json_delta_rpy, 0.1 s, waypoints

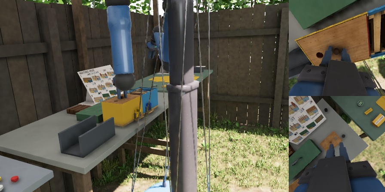R 448 -433 343, 51 -16 -85, -31 -95 0, 19. L 282 52 152, 9 -3 -100, -34 -94 0, 32. Base. Camera -750 987 505, 65 -72 -25, -75 -66 -6

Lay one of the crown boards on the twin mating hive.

{"right": {"position": {"x": 7.5, "y": 6.6, "z": -30.0}, "rotation": {"roll": -0.1, "pitch": -0.1, "yaw": 0.0}, "grip": 0.54}, "left": {"position": {"x": 0.0, "y": 0.0, "z": 20.0}, "rotation": {"roll": -0.4, "pitch": 0.3, "yaw": -0.1}}, "base": {"forward": 0.0, "left": -0.4, "turn_left": 0.0}}
